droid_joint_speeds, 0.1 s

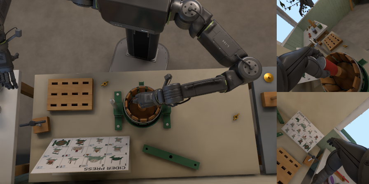R joints 141 98 -118 117 94 -70 1, 433 -399 1140, 10 4 -99, 94 34 10, 81, tips 13 -31 89, 18 110 90, 3 111 91, -10 111 88, -26 106 69. L joints 81 62 -80 126 95 -58 -12, 407 122 1032, 0 0 -100, -26 96 1, 37, tips 12 -18 106, 20 -67 105, 2 -68 104, -9 -34 55, -18 -33 50. Torso joints 748. Base. Camera 591 137 2048, -20 -5 -98, -23 97 0

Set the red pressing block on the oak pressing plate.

[0.00, 0.00, 0.00, -0.01, 0.00, 0.01, -0.01, 0.00, 0.000, 0.000, 0.000, 0.000, 0.000, 0.000, 0.000, 0.000, 0.000, 0.000, 0.000, 0.000, 0.000, 0.000, 0.000, -0.04, -0.02, 0.00, -0.01, -0.03, 0.01, 0.00, 0.72, 0.000, 0.000, 0.000, 0.000, 0.000, 0.000, 0.000, 0.000, 0.000, 0.000, 0.000, 0.000, 0.000, 0.000, 0.000, 0.000, 0.000, 0.000, 0.00]
